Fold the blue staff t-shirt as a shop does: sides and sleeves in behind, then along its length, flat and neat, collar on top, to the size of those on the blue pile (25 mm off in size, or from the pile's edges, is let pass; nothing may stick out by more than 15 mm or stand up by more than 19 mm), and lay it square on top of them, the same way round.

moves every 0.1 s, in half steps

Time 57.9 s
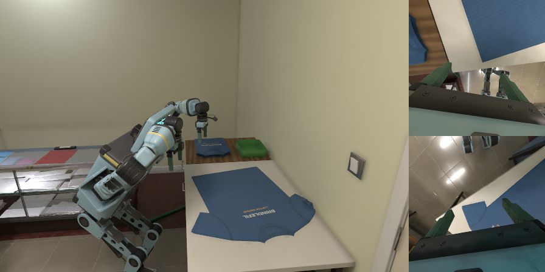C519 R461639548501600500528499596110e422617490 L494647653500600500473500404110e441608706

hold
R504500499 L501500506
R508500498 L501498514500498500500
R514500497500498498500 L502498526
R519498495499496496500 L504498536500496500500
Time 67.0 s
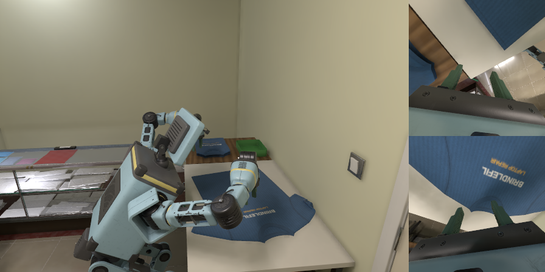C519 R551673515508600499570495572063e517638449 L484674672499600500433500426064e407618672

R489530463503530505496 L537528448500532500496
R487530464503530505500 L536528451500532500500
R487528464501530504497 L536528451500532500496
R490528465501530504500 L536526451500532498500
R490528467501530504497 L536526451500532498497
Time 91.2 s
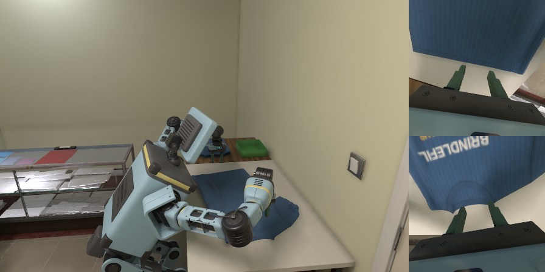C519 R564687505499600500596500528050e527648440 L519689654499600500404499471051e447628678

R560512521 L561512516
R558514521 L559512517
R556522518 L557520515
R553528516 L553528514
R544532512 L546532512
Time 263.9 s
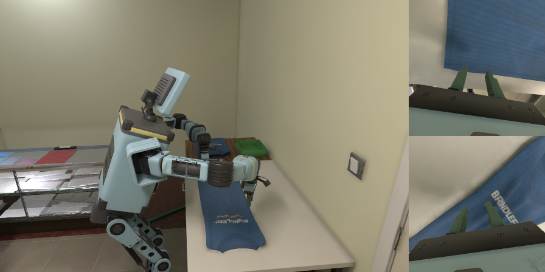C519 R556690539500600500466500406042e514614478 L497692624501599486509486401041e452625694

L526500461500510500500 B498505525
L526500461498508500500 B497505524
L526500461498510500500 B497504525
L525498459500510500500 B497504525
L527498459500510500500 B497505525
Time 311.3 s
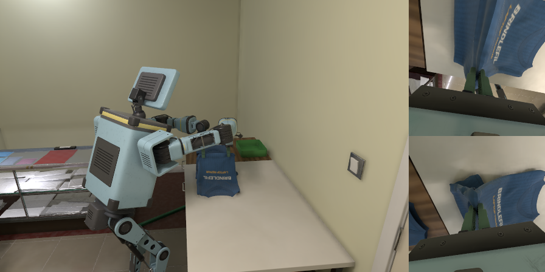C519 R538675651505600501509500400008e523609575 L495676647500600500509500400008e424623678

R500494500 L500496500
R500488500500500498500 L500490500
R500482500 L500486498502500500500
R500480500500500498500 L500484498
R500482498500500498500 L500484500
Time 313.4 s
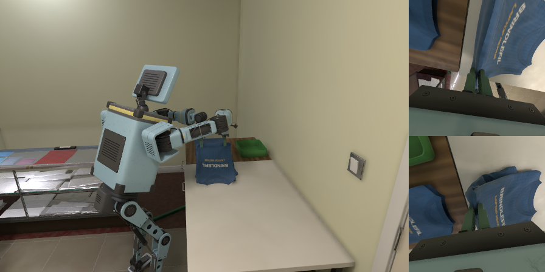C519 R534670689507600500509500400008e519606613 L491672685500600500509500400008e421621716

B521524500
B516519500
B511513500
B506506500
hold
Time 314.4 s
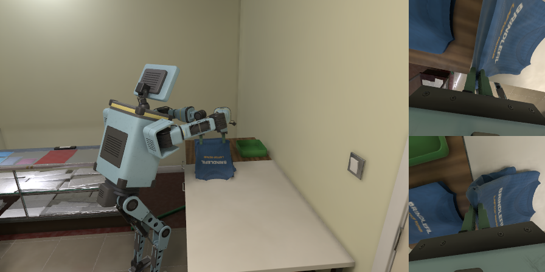C519 R533670700507600501509500400008e518606624 L490672696500600501509501400008e420621727

hold
R500502502 L500502502
R501504506500500498500 L502502508
R501506512501500496500 L501504512
R501506514501500496500 L501506514
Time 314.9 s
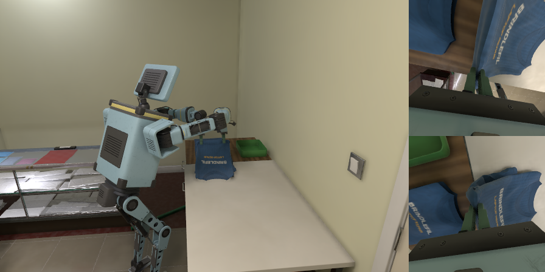C519 R534670702508600501509500400008e518606626 L490672698500600501509501400008e420621728

R502508516501500496500 L502510516
R504512518501500494500 L505510519
R505516521500500492500 L505512523
R505516523500500492500 L505516523
R504518524502500491500 L505518523
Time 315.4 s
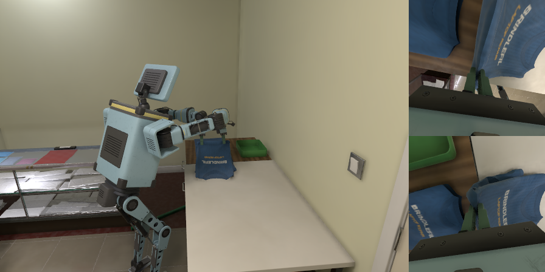C519 R535674707514599501509500400008e515608631 L491676703500600501509501400008e419623729

R505520523502500491500 L505518523
R505522521502500491500 L507522521
R507522521502500491500 L507524519
R505522521502500491500 L507524519
R507522521502500491500 L505524519
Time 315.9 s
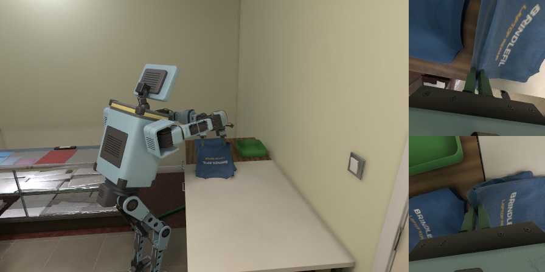C519 R536679713521598503509501400008e512612636 L493681709500600501509501400008e419626729

R505524519503500493500 L504526518
R507526519503500493500 L505526519
R505526519503500493500 L507524519
R505524519503500493500 L504524518
R503522520 L504524516
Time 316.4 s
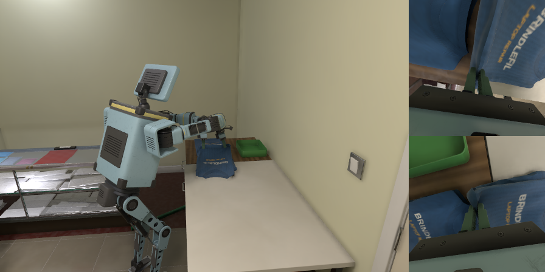C519 R537686718527596505509502400008e509616642 L494688714500600501509501400008e419629728

R502520516503500495500 L503520514
R501520514 L503516512
R504516509501500496500 L502514510
R502512508 L501510506
R501508506 L501508504
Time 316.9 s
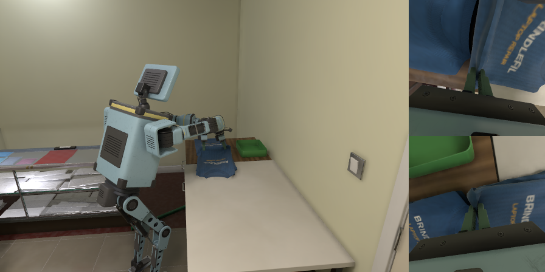C519 R538691721530595506509503400008e506620645 L495692717500600501509501400008e419632727

R501504504
L500502502498500500500
hold
hold
hold
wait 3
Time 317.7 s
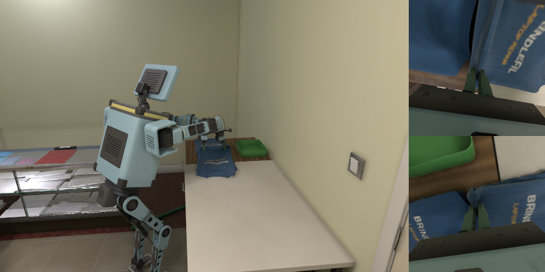C519 R538691722530595506509503400008e506620646 L495693717500600500509500400008e419632727

B501501500
B505505500
B510512500
B516519500
B522525500
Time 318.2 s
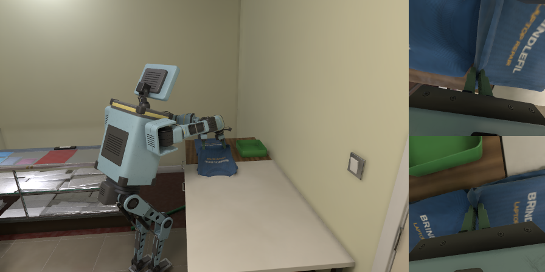C519 R538691729530595506509503400008e505620651 L494693724500600500509500400008e418632733

B526530500
B528533500
B530534500
B530534500
L500500500 B529533500
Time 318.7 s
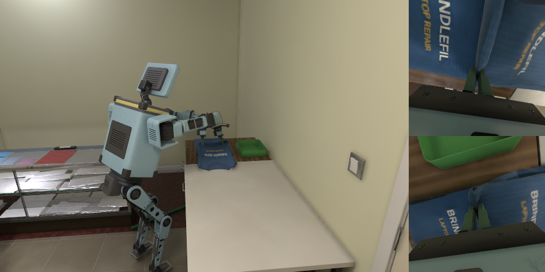C519 R536691753530595506509503400008e503620675 L492693748500600500509500400008e416632756

B526531500
B523527500
B518522500
B513516500
B508509500
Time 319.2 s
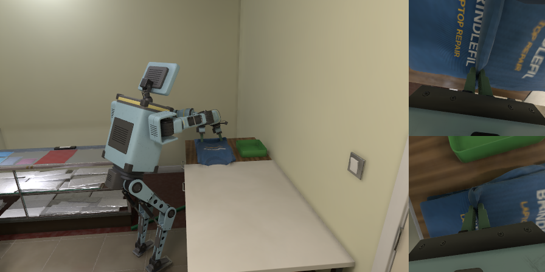C519 R534692769530595505509503400008e501620692 L491693765500600499509499400008e414632774

hold
hold
hold
hold
hold
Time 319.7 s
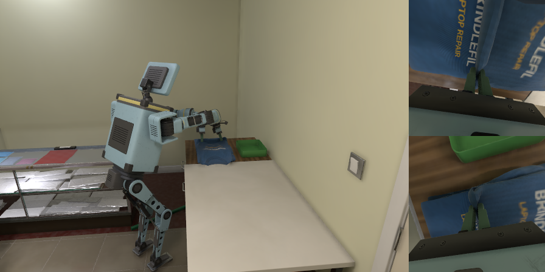C519 R534691769530595506509503400008e501620693 L491693764500600500509500400008e415632774

hold
hold
hold
B501502500
B506508500
B512516500
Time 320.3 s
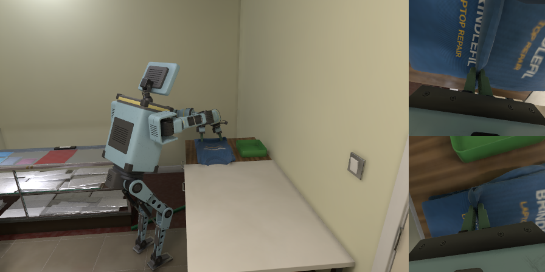C519 R534691770530595506509503400008e501620695 L491693765500600500509500400008e414632776

B517524500
B520528500
B521530500
B520528500
B517524500
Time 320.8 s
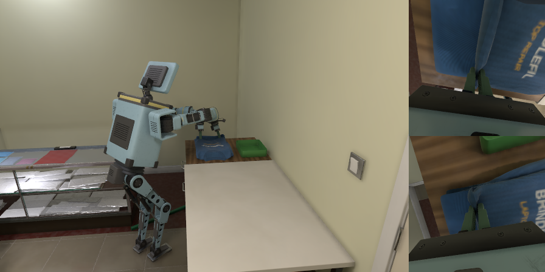C519 R530691788530595506509503400008e498620712 L487693783500600500509500400008e411632793

B512517500
B506508500
hold
hold
hold
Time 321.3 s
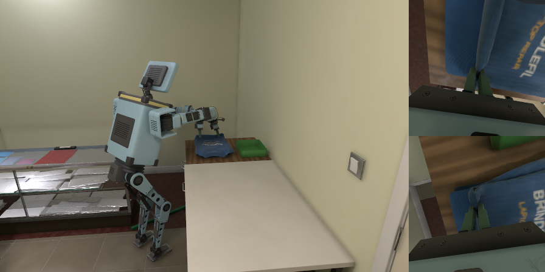C519 R530691794530595506509503400008e497620718 L486693789500600500509500400008e410632799

hold
hold
hold
hold
hold
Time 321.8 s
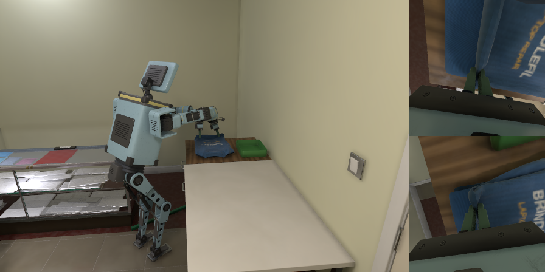C519 R530691793530595506509503400008e497620717 L486693789500600500509500400008e410632799

hold
hold
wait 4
R500500498 L500500498
R499500494 L499500494 B502501500
R499500488 L499500488 B504503500
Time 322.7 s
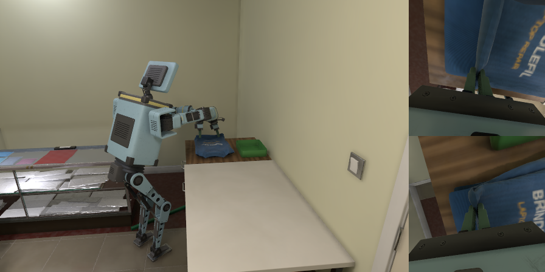C519 R529691793531595506509503400008e498620717 L486693788500600500509500400008e410632799

R500502484 L499500486 B506505500
R500502482 L500502482 B508507500
R499500478 L499500478 B510508500
R498498474 L497500472 B511509500
R499500471 L497500472 B511510500
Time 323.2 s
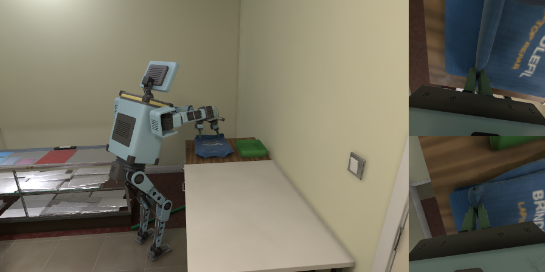C519 R530691793531595506509503400008e503618717 L487693789500600500509500400008e411633804

R497500470 L497500470 B511510500
R497500470 L497498470 B511509500
R497500472 L497500472 B511509500
R500500473 L500500473 B510508500
R499500478 L499500480 B508507500
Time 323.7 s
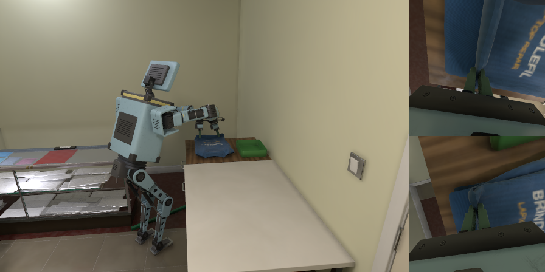C519 R530692793531595506509503400008e508615717 L486693788500600500509500400008e413633810

R498500482 L498498484 B507506500
R497500486 L499500486 B505504500
L500500492 B503502500
R501500498
hold
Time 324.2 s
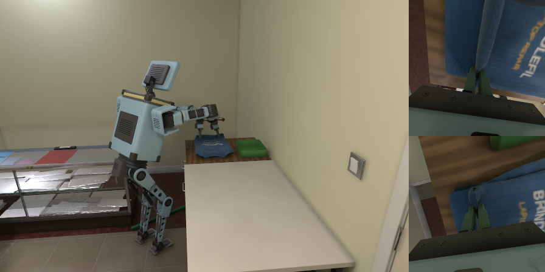C519 R530692794531595506509503400008e510615718 L487693789500600500509500400008e413634812

hold
hold
hold
R500502502 L501502504
R499502506498500500500 L499502506498500500500
R498504511497500503500 L498504511496500499500
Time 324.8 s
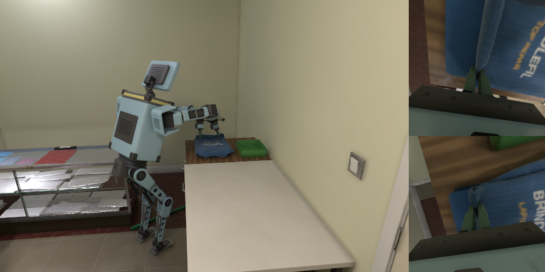C519 R530692794530595505509503400008e509615718 L487693789500600499509499400008e413634812

R499506513495500503500 L499506515496500499500
R499508515493500504500 L498510517496500499500
R500508518492500502500 L498510519494498499500
R500508518493500504500 L498510519494498499500
R500510516493498504500 L498510519494500499500
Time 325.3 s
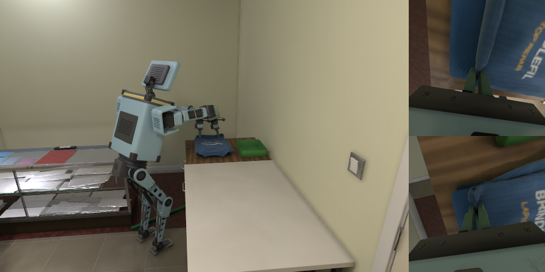C519 R530693798528596500509497400008e505618726 L486695793500600494509494401008e411636815

R500510516493500504500 L500510518494500499500
R500510516492500502500 L500510516492500500500
R500512516493500504500 L499510515492500500500
R500512516493500504500 L499512515491500498500
R499510515492500502500 L499510513493500497500
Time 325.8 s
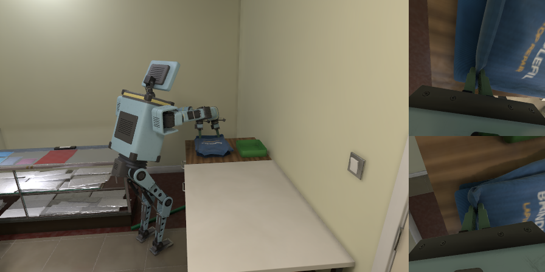C519 R530697802523597492509490401008e498623735 L486698798501599487509487401008e409638816

R498508511494500501500 L498508511494500499500
R500506508496500501500 L500506508
R501508504 L501506504496500501500
L500504502
R500502502500500502500
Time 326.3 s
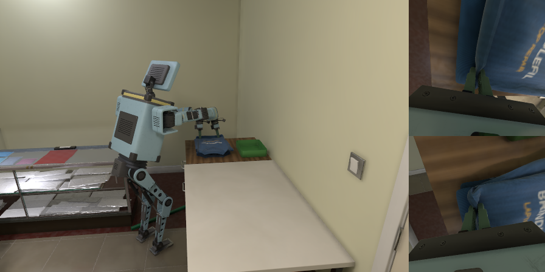C519 R529698804522597488509486401009e493626739 L486700799501598482509482402009e409639817

R500502502
R500504502500500500500
hold
R500502502
hold
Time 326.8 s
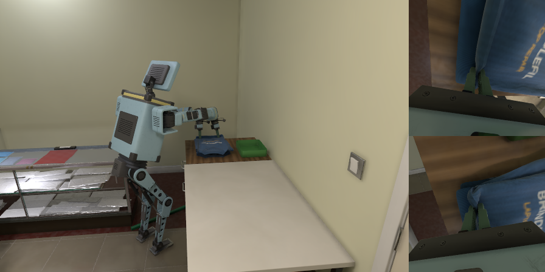C519 R529698804522597488509486401009e492627740 L486700799501598482509482402009e409639817

R500502502500500500510 L500502502500500500510
hold
hold
R502500500502500500500
hold
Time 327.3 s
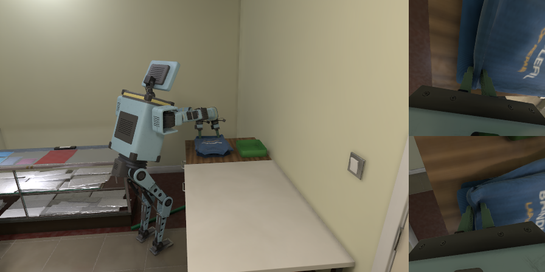C519 R529698804522597488509486401019e492627740 L486700800501598482509482402019e409639817

hold
hold
hold
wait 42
R500500502500500500508 L500500502502500500508
R499500513506500501500 L498500511506500501500
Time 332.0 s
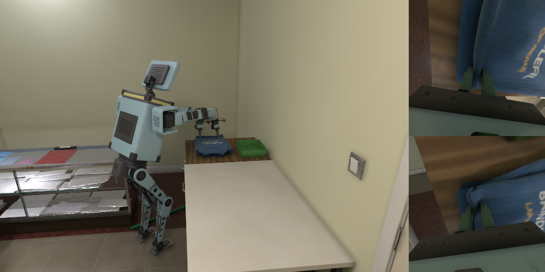C519 R529698804522597489509486401019e492627740 L486700799501598482509482402019e409639817

R497500523515500501507 L497498523511500502513
R497496530518500500500 L497496530513500501500
R498492533520500499500 L498494533515500501500
R496490536520500497500 L498490535516500500500
R496488536520500497504 L499488537517500502504
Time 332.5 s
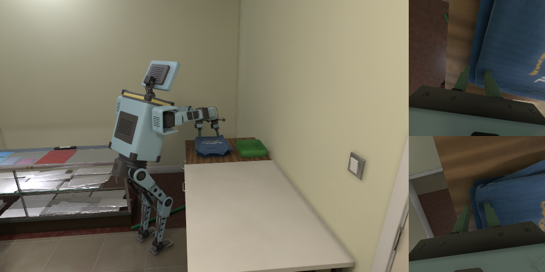C519 R529697812523597504509502400032e494625738 L485698807501600495509495401033e408637818

R496484534518500498500 L498484533511500502500
R498478527514500497500 L498476525
R499462515508500498500 L499460515
R500450502 L499450502
R501462498 L500464498e499476506
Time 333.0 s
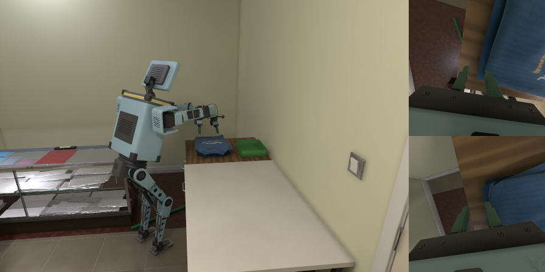C519 R528690817524596514509512401036e496621736 L485691813500600500509500400037e408632820

L500488498
R500502500500500500500
hold
hold
R501492496 L501492496
